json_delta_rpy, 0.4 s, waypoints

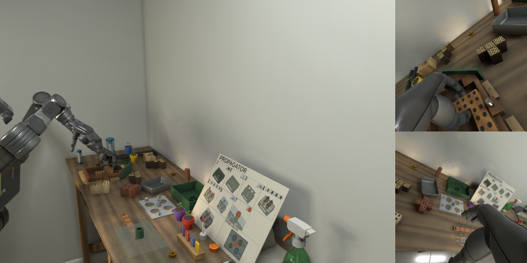R 437 21 284, 0 0 -100, 100 0 0, 96, tips 15 -12 123, 21 106 124, 4 106 125, -13 107 122, -28 104 102. L 451 396 53, 2 -6 -100, -92 -40 0, 25, tips 15 -27 124, 23 -67 125, 7 -67 125, -10 -43 56, -22 -42 51. Base. Camera 803 -1408 713, 8 97 -25, 100 -8 -1

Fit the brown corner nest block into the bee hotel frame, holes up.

{"right": {"position": {"x": -0.1, "y": 0.0, "z": 0.0}}, "left": {"position": {"x": -0.9, "y": -0.1, "z": -1.9}, "grip": 0.10, "thumb": {"thumb_x": 2.0, "thumb_y": -8.0, "thumb_z": -2.0}, "index": {"index_x": -0.4, "index_y": 4.8, "index_z": -0.9}, "middle": {"middle_x": -1.0, "middle_y": 3.0, "middle_z": -1.1}, "ring": {"ring_x": -0.1, "ring_y": -0.2, "ring_z": -0.1}, "little": {"little_x": 0.7, "little_y": 0.9, "little_z": 0.7}}}
